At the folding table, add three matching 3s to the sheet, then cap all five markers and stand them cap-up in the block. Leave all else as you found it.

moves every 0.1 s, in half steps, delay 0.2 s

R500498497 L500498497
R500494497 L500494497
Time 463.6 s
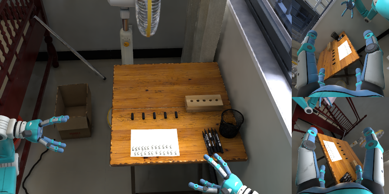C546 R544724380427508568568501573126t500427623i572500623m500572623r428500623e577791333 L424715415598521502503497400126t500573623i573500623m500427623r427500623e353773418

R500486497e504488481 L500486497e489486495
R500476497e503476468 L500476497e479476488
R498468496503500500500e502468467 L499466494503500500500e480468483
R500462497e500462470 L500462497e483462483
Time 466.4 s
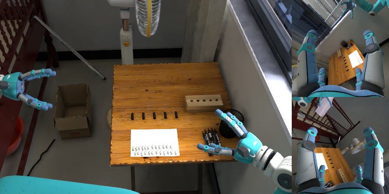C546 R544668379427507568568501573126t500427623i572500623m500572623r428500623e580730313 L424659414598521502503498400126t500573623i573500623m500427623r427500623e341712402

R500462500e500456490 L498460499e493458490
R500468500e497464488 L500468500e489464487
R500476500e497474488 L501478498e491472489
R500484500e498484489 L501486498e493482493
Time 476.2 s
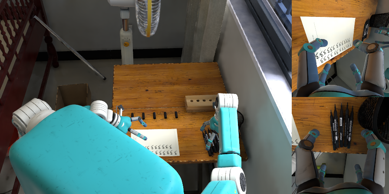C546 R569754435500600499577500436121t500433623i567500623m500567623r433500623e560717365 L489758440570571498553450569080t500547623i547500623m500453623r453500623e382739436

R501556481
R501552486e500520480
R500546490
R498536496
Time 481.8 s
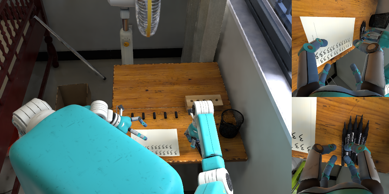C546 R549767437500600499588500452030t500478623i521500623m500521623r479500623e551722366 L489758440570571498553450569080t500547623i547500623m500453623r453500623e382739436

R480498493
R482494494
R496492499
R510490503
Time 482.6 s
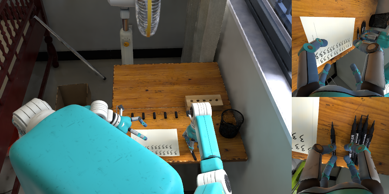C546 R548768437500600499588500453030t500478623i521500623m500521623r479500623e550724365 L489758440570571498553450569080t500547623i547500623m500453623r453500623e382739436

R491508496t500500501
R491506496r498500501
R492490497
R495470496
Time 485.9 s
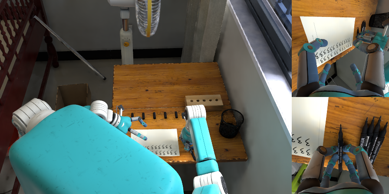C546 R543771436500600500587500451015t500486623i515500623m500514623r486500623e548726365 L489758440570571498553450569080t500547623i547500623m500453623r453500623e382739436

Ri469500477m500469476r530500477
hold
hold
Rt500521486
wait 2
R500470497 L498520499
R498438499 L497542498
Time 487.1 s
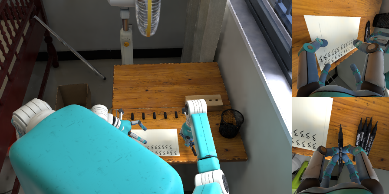C546 R542761437500600500588500453011t500488622i513500621m500513622r488500621e549724366 L489764440570571498553450569080t500547623i547500623m500453623r453500623e381739434

R461490519510444517500 L498510499
R461492519511440515500e504488508 L498506499
R464494516516440512500e506490505 Lm500498501
R469494515520442507500e506496499 Li502500501
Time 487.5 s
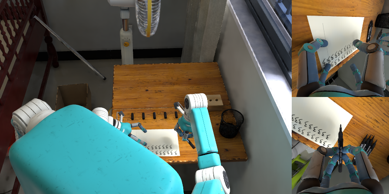C546 R535756440488599504598512485011t500488622i513500621m500513622r488500621e549721368 L489768440571571498553450569078t500547623i546500623m500455623r453500623e380739433

R472496512522442504500 Lm500497501
R475496511523442502500 Li503500501
R477496511526442502500 Lm500496501
R480496510527444500500
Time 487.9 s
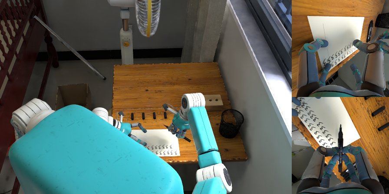C546 R528755443479597510594517531011t500488622i513500621m500513622r488500621e550720368 L489768440570571498553450568078t500547623i545500623m500455623r453500623e380739433

R483498510527444497500 Li504500501m500495501
R484498508527444493500
R488498506529444491500
R489500505530446490500 Li505500500m500494500
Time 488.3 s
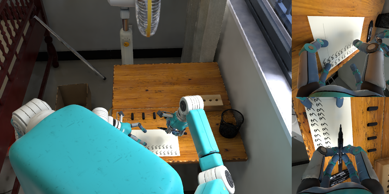C546 R523755446473594519571506570011t500488622i513500621m500513622r488500621e552721367 L489768440570571498553450569078t500547623i545500623m500455623r453500623e380739433

R494500505530446490500
R493500503528446488500 Li506500500m500493500
R495500504529446487500
R495500504531446488500
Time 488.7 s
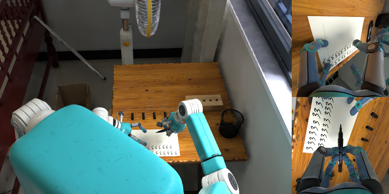C546 R521755447470591528536484592011t500488622i513500621m500513622r488500621e555722364 L489768440570571498553450569078t500547623i545500623m500455623r453500623e380739433

R495500504531446485500 Li507500500m500492500
R496500502531448485500
R496500502531448485500 Lm500491500
R499502502532448483500
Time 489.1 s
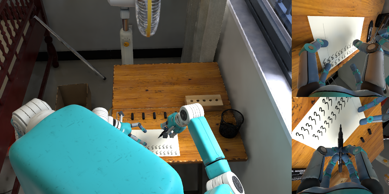C546 R519755448466587535494461592011t500488622i513500621m500513622r488500621e558722361 L489768440570571498553450569078t500547623i545500623m500455623r453500623e380739433

R499502502535448483500 Li508500500
R502502501535450483500 Lm500490500
R502500501533450482500
R502502501533450482500 Li509500500
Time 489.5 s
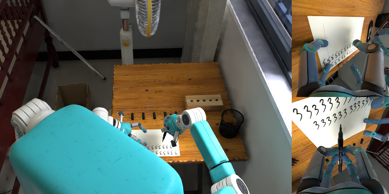C546 R519756449461582542456443570011t500488622i513500621m500513622r488500621e562722358 L489768440570571498553450569078t500547623i545500623m500455623r453500623e380739433

R502502501533450482500 Lm500489500
R502502501533450482500
R500502503536450481500
R502502501535452483500
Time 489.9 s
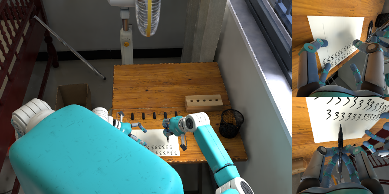C546 R519757449454576546428438532011t500488622i513500621m500513622r488500621e565722356 L489768440570571498553450568079t500547623i546500623m500455623r453500623e380739433

R503502500529456484500 Li509500500m500489500
R502500501525464486500 Lm500488500
R499500502515480493500 Li510500500
R500498500504492498500
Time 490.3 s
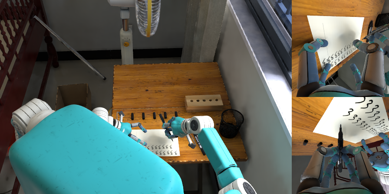C546 R519757449447571547417445488011t500488622i513500621m500513622r488500621e567721355 L489768440570571498553450568079t500547623i546500623m500454623r453500623e380739433

Lm500488500
hold
R498500499 Lm500488500
R496512499 Lm500487500
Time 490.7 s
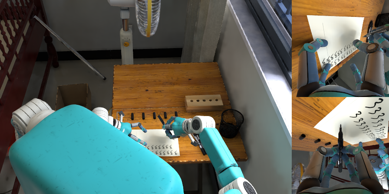C546 R519757449444569546417449477011t500488622i513500621m500513622r488500621e567721355 L489767440571571498553450568079t500547623i546500623m500454623r453500623e380739433

R493522500503502500500
R496520499
R498512499500500500500
R498504499
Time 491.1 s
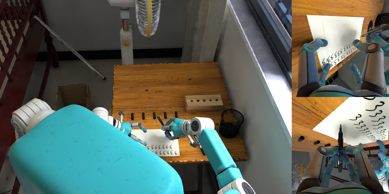C546 R518760450445569547417449477011t500488622i513500621m500513622r488500621e566722354 L489767440571571498553450568079t500547623i547500623m500454623r453500623e380739433

R495500496
R495498494 Li509500500
R494498495i470499478m501469475r529499479
R493498500
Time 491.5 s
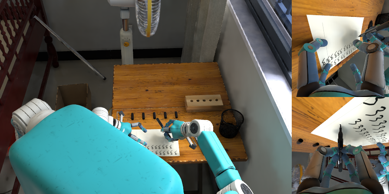C546 R518762449445569547417449477011t500488622i513500621m500513622r488500621e565723354 L489767440571571498553450568080t500547623i547500623m500454623r453500623e380739433

R493498503
R499498504
R501498506
R503498507 Lm500487499
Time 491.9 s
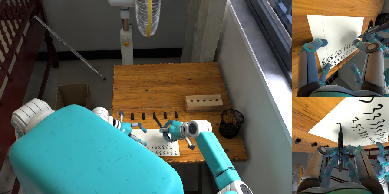C546 R516762449445569547417449477011t500488622i513500621m500513622r488500622e565723354 L489767440571571498553450568080t500547623i547500623m500453623r453500623e380739433

R504498505
R506498505
R505498504
R498498503
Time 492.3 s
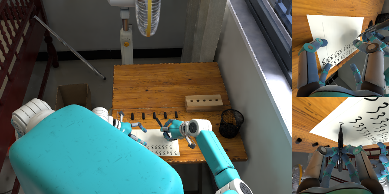C546 R517762450445569547417449477011t500488622i513500621m500512622r488500622e564723355 L489767440571571498553449568080t500547623i547500623m500453623r453500623e380739433

R490498503
R490498503
R495498504
R499498504 Li508500500
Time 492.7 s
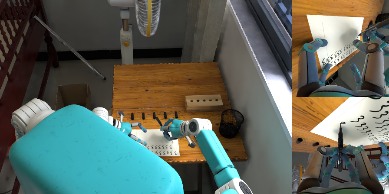C546 R517762451445569547417449477011t500488622i513500621m500513622r488500622e564723356 L489767440571571498552449568080t500547623i547500623m500453623r453500623e380739433

R504498505 L498508499499500502500
R505498506
R505500506
R505498504 Lm500487500
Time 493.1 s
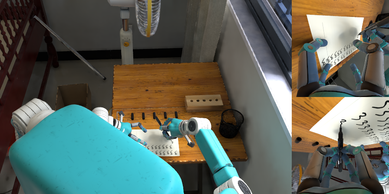C546 R516762452445569547417449477011t500488622i513500622m500513622r488500622e563722356 L489767440571571498553450569080t500547623i547500623m500453623r453500623e380739433

R505498504
R506498505
R504498505
R502494504
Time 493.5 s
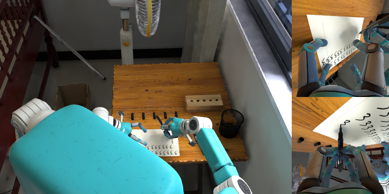C546 R518762453445569547417449477011t500488622i513500622m500512622r488500622e563722357 L489767440570571498553450569080t500547623i547500623m500453623r453500623e380739434

R498490499
R485490484
R471494472 Li507500500
R478496479
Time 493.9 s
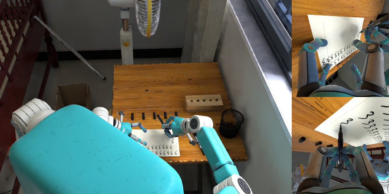C546 R518761453445569547417449477011t500488622i513500622m500512622r488500622e563721358 L489767440570571498553450569080t500547623i547500623m500453623r453500623e380739434

hold
hold
hold
hold
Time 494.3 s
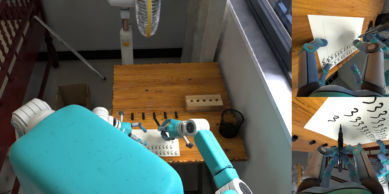C546 R514760449445569547417449477011t500488622i513500622m500512622r488500622e564723355 L489767440570571498553450569080t500547623i547500623m500453623r453500623e380739434

R500504500
R501508498
R499506494500498500500
R496500495 Lm500488499
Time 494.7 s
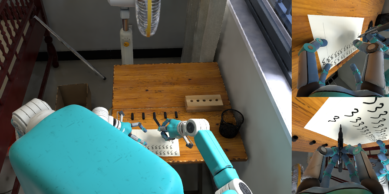C546 R514761450445569547417449477011t500488622i513500622m500512622r488500622e564723355 L489767440570571498553450569080t500547623i547500623m500453623r453500623e380739434

R494498495
R492498497
Li506500500
R494498501
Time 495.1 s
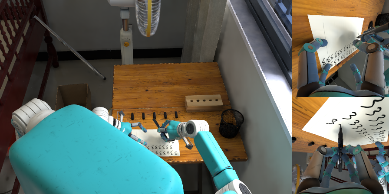C546 R514762449444569546417449476011t500488622i513500622m500512622r488500622e564724354 L489767440570571498553450569080t500547623i547500623m500453623r453500623e380739434

R496498505
R500498507 Li506500501
R504498505i470499478m501469475r529499478 Lm500488500
R505498504
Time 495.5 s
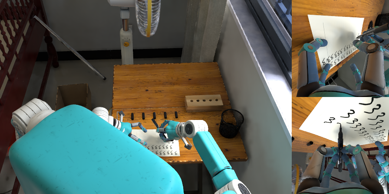C546 R513762449444569546417449476011t500488622i513500622m500512622r488500622e563724355 L489767440570571498553450569080t500547623i547500623m500453623r453500623e380739434

R506498505
R504498505 Li506500500
R498498503
R493498503
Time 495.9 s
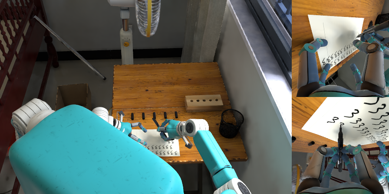C546 R514762450444569546417449476011t500488622i513500622m500512622r488500622e563723356 L489767440570571498552450569080t500547623i547500624m500453623r453500623e380739433

R492498504
R494498505 Lm500489499
R496500505
R502500504i470499477m501469474r529499478
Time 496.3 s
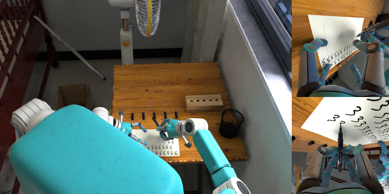C546 R513762451444569546417449476011t500488622i513500622m500512622r488500622e563723356 L489767440570571498552450569080t500547623i547500624m500453623r453500623e380739434

R506498505i470499477m501469474r529499478 Li505500500m500489500
R506498505i470499478m501469475r529499478
R506498505i470499478m501469475r529499478
R506498505i470499478m501469475r529499478
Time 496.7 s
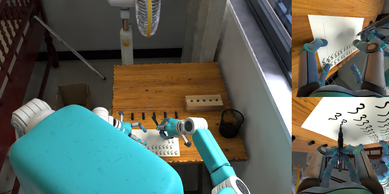C546 R513762452444569546417449476011t500488622i513500622m500512621r488500622e562723357 L489767440570571498552450569080t500547623i547500623m500453623r453500623e380739433

R505498504i470499477m501469475r529499478
R504498505i470499477m501469475r529499478
R502494504i470499478m501469475r529499478 Li505500499m500490500
R498490499i470499478m501469475r529499478
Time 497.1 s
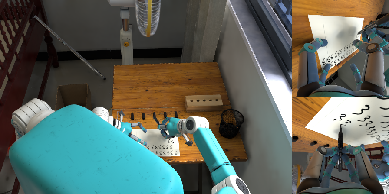C546 R514762453444569546417449476011t500488622i513500622m500512621r488500622e562722358 L489767440570571498553450569080t500547623i547500623m500453623r453500623e380739434

R485490484i470499478m501469475r529499478
R473494473i470499477m501469475r529499478e510508483
R478496479i470499477m501469475r529499478e509504487 Li504500500
Ri470499477m501469475r529499478
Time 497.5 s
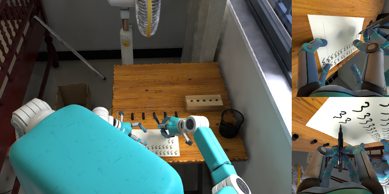C546 R513761452444569546417449476011t500488622i513500622m500512621r488500622e563722357 L489767440570571498553450569080t500547623i548500623m500453623r453500623e380739434

R498498499i470499477m501469475r529499478 Li504500501
Ri470499477m501469475r529498478
Ri470498477m501469475r529498478
R500504500i470498477m501469475r529498478
R498510499500502500500i470498477m501469475r529498478
R498508496i470498477m501469475r529498478 Li503500500
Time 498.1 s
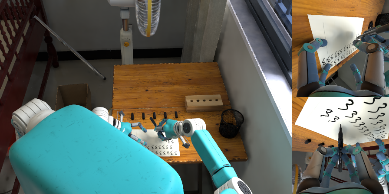C546 R511760449444569546417449476011t500488622i513500622m500512621r488500622e564723356 L489767440570571498553450569080t500547623i547500623m500453623r453500623e380739434

R496500495i470498477m501469475r529498478 Lm500490500
R495498496i470498477m501469475r529498478
R494498498i470498477m501469475r529498478 Li503500501
R493498500i470498477m501469475r529498478
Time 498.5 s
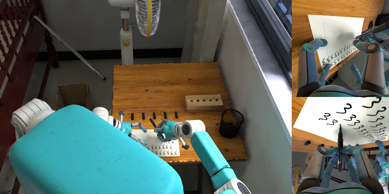C546 R510762449445569547417449477011t500488622i513500622m500512621r488500622e563724355 L489767440570571498553450569080t500547623i547500623m500453623r453500623e380739434

R494498501i470498477m501469475r529498478
R498498503i470498477m501469475r529498478
R501498506i470498477m501469475r529498478
R503498507i470498477m501469475r529498478 Lm500491500
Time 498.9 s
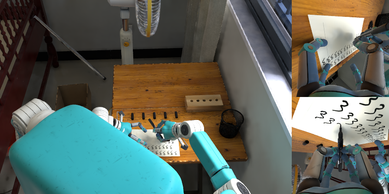C546 R509762448445569547417449477011t500488622i513500622m500512621r488500622e563724355 L489767440570571498553450569080t500547623i547500623m500453623r453500623e380739434

R504498505i470498477m501469475r529498478 Li503500500
R505498504i470498477m501469475r529498478
R504498505i470498477m501469475r529498478
R499498504i470498477m501469475r529498478
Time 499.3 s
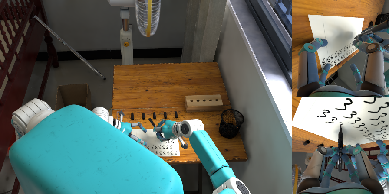C546 R509762450445569547417449477011t500488622i513500622m500512621r488500622e563723356 L489767440570571498552450569080t500547623i547500623m500453623r453500623e380739434

R493498503i470498477m501469475r529498478 Li502500500
R490500503i470498477m501469475r529498478
R492500504i470498477m501469475r529498478
R499498504i470498477m501469475r529498478
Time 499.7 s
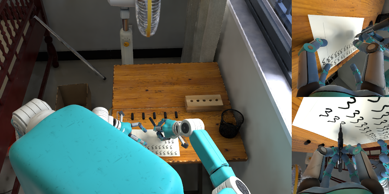C546 R509762450445569547417449477011t500488622i513500622m500512621r488500622e562723357 L489767440570571498553450569080t500547623i547500623m500453623r453500623e380739434

R504498505i470498477m501469475r529498478
R505498506i470498477m501469475r529498478
R506498505i470498477m501469475r529498478
R506498505i470498477m501469475r529498478
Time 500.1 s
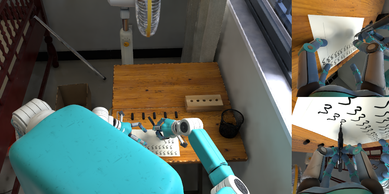C546 R509762452445569547417449477011t500488622i513500622m500512621r488500622e561723358 L489767440570571498553450569080t500547623i547500623m500453623r453500623e380739434

R506498505i470498477m501469475r529498478
R505498504i470498477m501469475r529498478
R505498504i470498477m501469475r529498478 Lm500492500
R502494504i470498477m501469475r529498478 Li501500501
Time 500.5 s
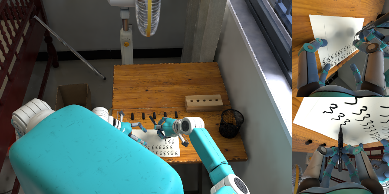C546 R510762453445569547417449477011t500488622i513500622m500512621r488500622e561722359 L489767440570571498553450569080t500547623i547500623m500453623r453500623e380739434

R499490502i470498477m501469475r529498478
R486484495i470498477m501469475r529498478
R480482490i470498477m501469475r529498478
R484488491i470498477m501469475r529498478
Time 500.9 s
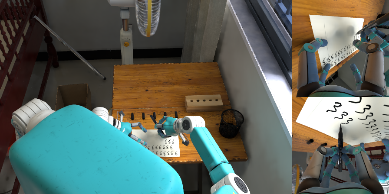C546 R511761453445569547417449477011t500488622i513500622m500512621r488500622e561722359 L489767440570571498553450569080t500547623i547500623m500453623r453500623e380739434

Ri470498477m501470475r529498478
Ri470498477m501470475r529498478
Ri470498477m502470475r529498478 Li502500500
Ri470498477m502470476r529498478
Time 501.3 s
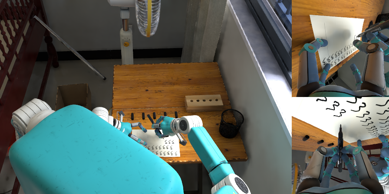C546 R508759452445569547417449477011t500488622i513500622m500512621r488500622e562722359 L489767440570571498553450569080t500547623i547500623m500453623r453500623e380739434

R503502492i470498477m502470476r529498478
R507506483i470498477m502470476r529498478
R510508480i470498477m502470476r529498478
R507506483i470498477m502470476r529498478
R504508491500498500500i470498477m502470476r529498478
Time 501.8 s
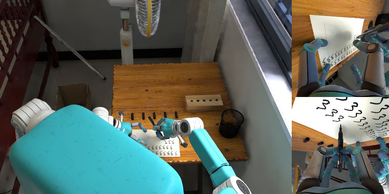C546 R509760449445569547417449477011t500488622i513500622m500512621r488500622e563723357 L489767440570571498553450569080t500547623i547500623m500453623r453500623e380739434

R501508498i470498477m502470476r529498478
R497504500i470498477m502470476r529498478 Li502500500
R496500502i470498477m502470476r529498478
R498498503i470498477m502470476r529498478
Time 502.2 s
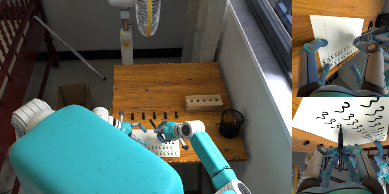C546 R510762448444569546417449476011t500488622i513500622m500512621r488500622e564724355 L489767440570571498553450569080t500547623i547500623m500453623r453500623e380739434

R501498506i470498477m502470476r529498478
R504498505i470498477m502470476r529498478 Lm500493500
R504498505i470498477m502470476r529498478
R502494504i470498477m502470476r529498478
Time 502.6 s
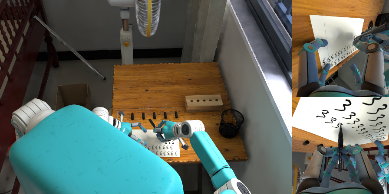C546 R510762449445569546417449476011t500488622i513500622m500512621r488500622e563724355 L489767440570571498553450569080t500547623i547500623m500453623r453500623e380739434

R499488502i470498477m502470476r529498478
R487482493i470498477m502470476r529497478
R478482489i470498477m502470476r529497478
R484490491i470498477m502470476r529497478
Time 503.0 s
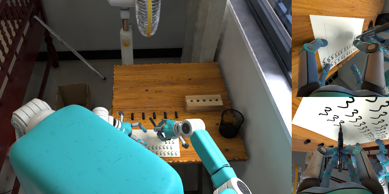C546 R510761449445569546417449476011t500488622i513500622m500512621r488500622e563723356 L489767440570571498553450569080t500547623i547500623m500453623r453500623e380739434

Ri470497477m502470476r529497478
R500498500i470497477m502470476r529497478
Ri470497477m502470476r529497478
Ri470497477m502470476r529497478
Ri470497477m502470476r529497478 Lm500493501
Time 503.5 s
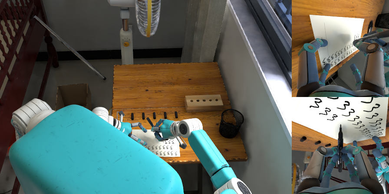C546 R507759448445569546417449476011t500488622i513500622m500512621r488500622e564723356 L489767440570571498553450569080t500547623i547500623m500453623r453500623e380739434

R507500500i470497477m502470476r529497478
R519508501i470497477m502470476r529497478
R522514501499502502500i470497477m502470476r529497478
R513514499i470497477m502470476r529497478
R501508498i470497477m502470477r529497478
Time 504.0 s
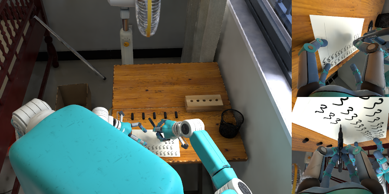C546 R510760448444569546417449477011t500488622i513500622m500512621r488500622e564723355 L489767440570571498553450569080t500547623i547500623m500453623r453500623e380739434

R496502499i470497477m502470477r529497478
R493498500i470497476m502470476r529497477 Lm500492500
R493498500i470497476m502470476r529497477
R494494501i470497476m502470476r529497477
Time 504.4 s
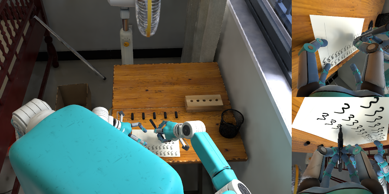C546 R510762448444569546417449477011t500488622i513500622m500512621r488500622e564724355 L489767440570571497553450569080t500547623i547500623m500453623r453500623e380739434

R497490500i470497477m502470477r529497478
R494486498i470497477m502470477r529497478
R483482493i470497477m502470477r529497478
R481484491i470497477m502470477r529497478
